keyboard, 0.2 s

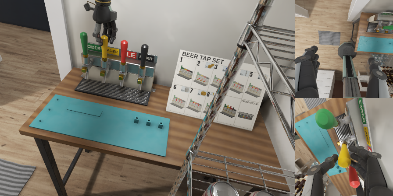R -139 393 795, 0 100 -2, 45 2 89, 32, tips 0 -24 145, 23 21 146, 0 26 147, -23 21 146. L -573 128 760, 0 100 0, 98 0 -17, 126, tips 0 76 145, 23 -74 147, 0 -74 147, -23 -74 147. Base. Camera 671, 8 66 75, 99 -12 0

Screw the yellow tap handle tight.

R> d2 q23 z10 thumb 0 -2 0 index 0 2 0 middle 0 1 0 ring 0 2 0
